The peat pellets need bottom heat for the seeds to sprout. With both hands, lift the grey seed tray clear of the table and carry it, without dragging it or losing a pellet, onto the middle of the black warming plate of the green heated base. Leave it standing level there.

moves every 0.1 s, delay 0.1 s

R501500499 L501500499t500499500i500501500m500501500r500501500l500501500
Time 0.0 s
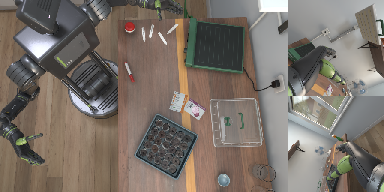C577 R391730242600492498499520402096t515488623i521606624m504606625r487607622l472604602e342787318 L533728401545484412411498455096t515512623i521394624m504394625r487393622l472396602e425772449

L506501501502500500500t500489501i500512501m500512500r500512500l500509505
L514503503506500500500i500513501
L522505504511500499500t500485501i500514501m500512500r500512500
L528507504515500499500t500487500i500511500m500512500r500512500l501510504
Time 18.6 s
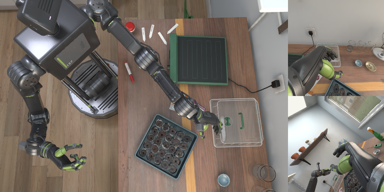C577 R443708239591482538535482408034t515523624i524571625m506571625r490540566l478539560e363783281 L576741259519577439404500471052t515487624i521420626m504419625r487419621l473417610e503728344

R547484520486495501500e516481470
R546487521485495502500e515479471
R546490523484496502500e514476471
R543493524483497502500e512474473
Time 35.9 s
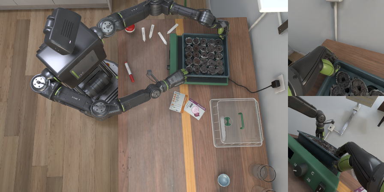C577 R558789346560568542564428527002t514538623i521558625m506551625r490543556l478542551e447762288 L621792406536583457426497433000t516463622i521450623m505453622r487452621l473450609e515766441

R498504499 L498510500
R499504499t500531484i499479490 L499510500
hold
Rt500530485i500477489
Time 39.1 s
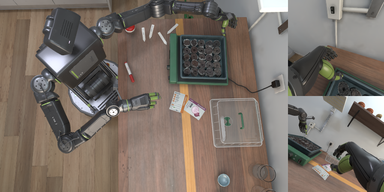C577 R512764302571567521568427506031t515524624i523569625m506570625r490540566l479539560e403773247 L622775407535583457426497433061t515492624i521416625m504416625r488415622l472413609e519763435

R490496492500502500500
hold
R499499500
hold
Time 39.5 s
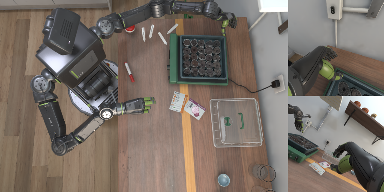C577 R509762299571568519568427504031t515524624i523569625m506570625r490540566l479539560e400773245 L623775407535583457426497433061t515492624i521416625m504416625r488415622l472413609e519763435

L498498500
hold
R498499499
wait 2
R498499500
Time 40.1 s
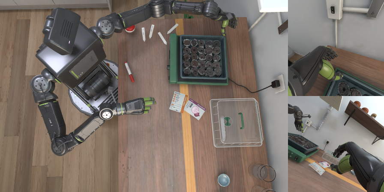C577 R509762299571568519568427504031t515524624i523569625m506570625r490540566l479539560e400773245 L622775407535583457426497433061t515492624i521416625m504416625r488415622l472413609e519763435

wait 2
R499498500 L499497500e499495502
R499494500e502498501 L499494500e499493502
R499489500e502493501 L499488500e500490501
R499485500e501487501 L498484500e500487499
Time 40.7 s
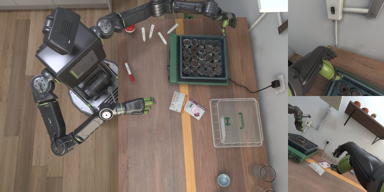C577 R509761299571568519568427504031t515524624i523569625m506570625r490540566l479539560e400771245 L622774407536583457426497433061t515492624i521416625m504416625r488415622l472413609e519760435

R498480500e500481501 L498480500e500482500
R498477500e501477500 L499477500e500478500
R498475500e502477500 L499474500e501479498
R499475500e502478500 L498474500e501481498
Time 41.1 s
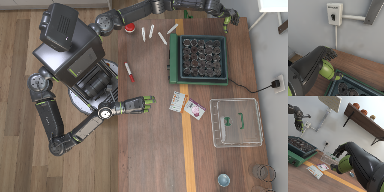C577 R509752299571568519568427504031t515524624i523569625m506570625r490540566l479539560e400762245 L623765407536583457426497433061t515492624i521416625m504416625r488415622l472413609e519751435

R499477500e502479500 L498477499e500480498
R499481499e501481500 L499480500e500481500
R498483499e500484500 L499483500e500484500
R498483500e501484501 L498482500e500485500
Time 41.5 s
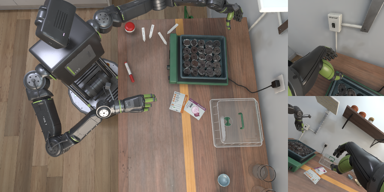C577 R509743299571568519568427504031t515524624i523569625m506570625r490540566l479539560e400754245 L623756407535583457426497433061t515492624i521416625m504416625r488415622l472413609e519743435

R498480501e501481501 L498479500e500482499
R499477500e502479501 L499477500e500479499
R499479500e501480501 L499478500e500479500
R499479500e501479500 L499477500e500478500
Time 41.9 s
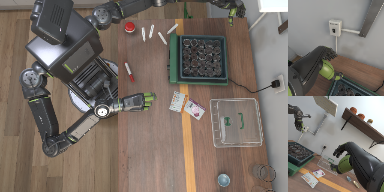C577 R509735299571568519568427504031t515524624i523569625m506570625r490540566l479539560e400745245 L623747407535583457426497433061t515492624i521416625m504416625r488415622l472413609e519735435

R498479500e501480500 L498478500e500480500
R498479500e501481500 L498479500e500482500
R498481500e501483501 L498482500e500483500
R498479500e501480501 L498479500e500481499
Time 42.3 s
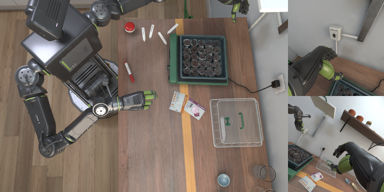C577 R509727299571568519568427504031t515524624i523569625m506570625r490540566l479539560e400739245 L622740407535583457426497433061t515492624i521416625m504416625r488415622l472413609e519728435

R499477500e501478500 L499477500e500478499
R499478500e501479500 L499477500e500479499
R498479500e501480500 L498478500e500480499
R498480500e501481500 L498479499e500481499
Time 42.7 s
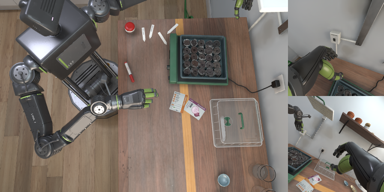C577 R509717299571568519568427504031t515524624i523569625m506570625r490540566l479539560e400728245 L623730407536583457426497433061t515492624i521416625m504416625r488415622l472413609e519717435

R498481500e501482500 L498480500e500483499
R499481500e501482501 L498480501e500483499
R498480500e501481501 L498479500e500481499
R498479500e501480501 L498479500e500479500
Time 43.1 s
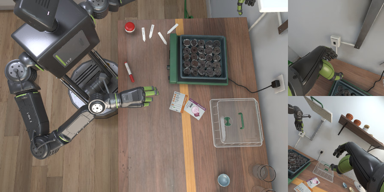C577 R509709299571568519568427504031t515524624i523569625m506570625r490540566l479539560e400720245 L622722407535583457426497433061t515492624i521416625m504416625r488415622l472413609e519709435

R498482500e500482501 L498481499e499479501
R498486500e501486501 L498485500e499483501
R498492500e501492501 L498491500e500491500
hold
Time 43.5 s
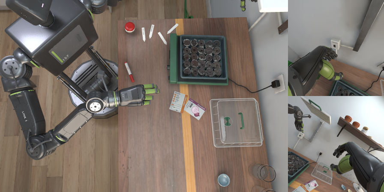C577 R509703299571568519568427504031t515524624i523569625m506570625r490540566l479539560e400714245 L623716407536583457426497433061t515492624i521416625m504416625r488415622l472413609e518703436

hold
hold
hold
hold
L491502495502502499500
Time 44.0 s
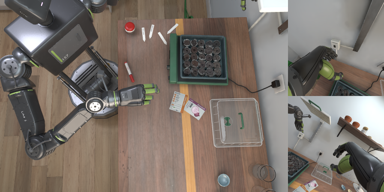C577 R509703299571568519568427504031t515524624i523569625m506570625r490540566l479539560e400713245 L622715407535583457426497433061t515492624i521416625m504416625r488415622l472413609e518702436

L481508489504504498500
L471515483506505497500
R498498500 L464519478508506496500
L460522475509507496500
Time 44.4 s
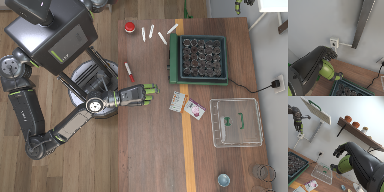C577 R509703299571568519568427504031t515524624i523569625m506570625r490540566l479539560e400713245 L614721402536585461422505438061t515491624i521416625m504416625r488415622l472413609e512702446

L459523474509508497500
L460523474509508497500
L460523474510507496500
L460523474510507496500
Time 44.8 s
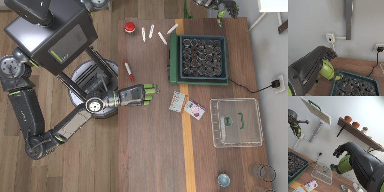C577 R509703299571568519568427504031t515524624i523569625m506570625r490540566l479539560e400713245 L597731391537588469416518448061t515491624i521416625m504416625r488415622l472413609e507699452

L461523474509508497500
L461523475509508497500
L460523475509507496500
L460523475509507496500
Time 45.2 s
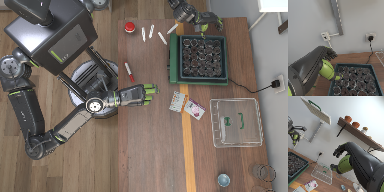C577 R509702299571568519568427504031t515524624i523569625m506570625r490540566l479539560e400713245 L580742380540589478413529461061t515491624i521416625m504416625r488415622l472413609e508702451

L460523475509507497500
L460524475510507497500
L461524475510507496500e510523482
L460524474509508496500e510524477
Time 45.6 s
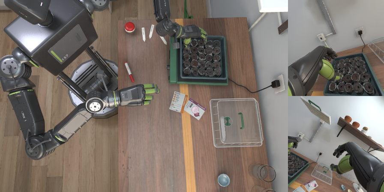C577 R509702299571568519568427504031t515524624i523569625m506570625r490540566l479539560e400713245 L564752370543589486411539475061t515491624i521416625m504416625r488415622l472413609e512711445

L461523475509508496500
L460524476510507496500
L461525476509507497500
L464528477508506497500
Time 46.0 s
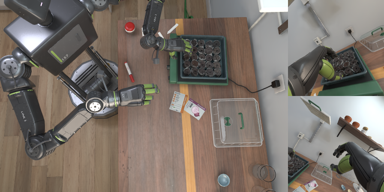C577 R509703299571568519568427504031t515524624i523569625m506570625r490540566l479539560e400713246 L547763359547588493412547491061t515491624i521416625m504416625r488415622l472413609e515724434

L468531480508505497500
L477530486506504498500
L487524492503503499500
L494513497
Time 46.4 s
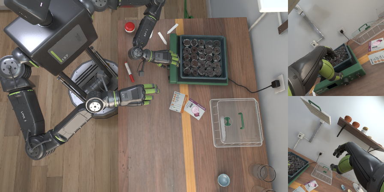C577 R509703298571568519568427504031t515524624i523569625m506570625r490540566l479539560e400713246 L536776352550587499413550502061t515491624i521416625m504416625r488415622l472413609e513735425

hold
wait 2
L499499500
hold
hold
